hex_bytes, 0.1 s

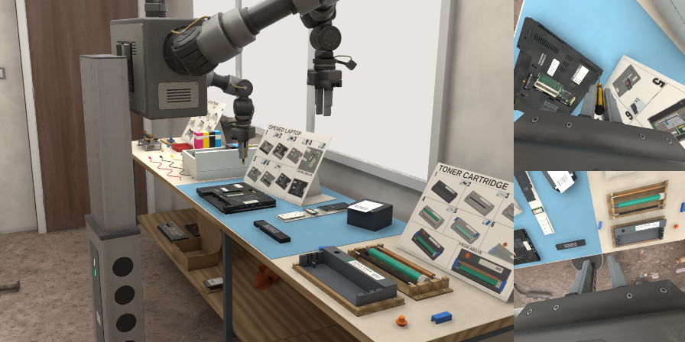R 195 216 1612, 0 100 0, 48 0 -88, 30. L -57 502 2319, 0 100 0, 65 0 76, 14. Base. Camera 1457, 0 24 97, 100 0 0

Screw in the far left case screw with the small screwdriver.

800800800800800800BA6806804803804801552FFF800800800
